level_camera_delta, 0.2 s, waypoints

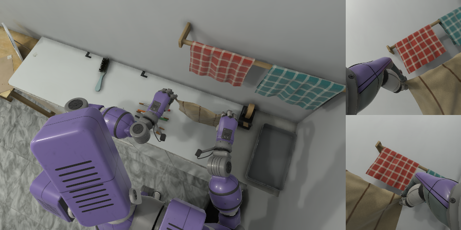R 138 854 324, 13 66 74, 27 -74 61, 0, tips 14 41 125, 21 50 125, 4 49 126, -13 47 122. L -69 853 415, 41 69 60, -28 72 -64, 0, tips 15 -41 125, 23 -50 126, 4 -46 124, -12 -47 122. Base. Camera 1965, -8 93 36, 100 8 0

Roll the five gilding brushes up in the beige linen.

Rt503518494i499490496m500495498 L500500500t502484494i497511496m500501499r500500500 B500500500
